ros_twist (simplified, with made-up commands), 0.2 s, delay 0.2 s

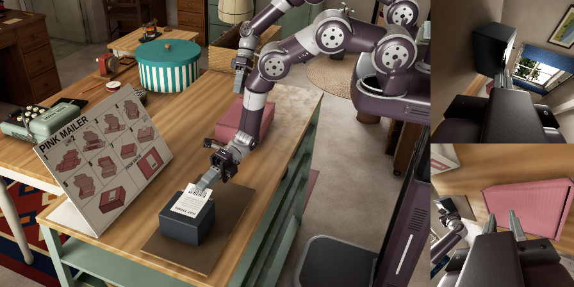R 552 -6 1022, -1 50 -87, 4 -87 -50, 30. L 464 485 953, 26 93 -25, -1 26 96, 0. Base. Camera 57 1255 1689, 35 -75 -56, -91 -42 0

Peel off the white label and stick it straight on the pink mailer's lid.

right_twist: {linear: {x: 0.003, y: 0.006, z: -0.002}, angular: {x: 0.00, y: 0.00, z: 0.00}}
right_gripper: {position: 0.030}
left_twist: {linear: {x: 0.002, y: -0.028, z: 0.057}, angular: {x: -0.08, y: 0.00, z: -0.01}}
left_gripper: {position: 0.000}
cmd_vel: {linear: {x: 0.000, y: 0.000}, angular: {z: 0.00}}
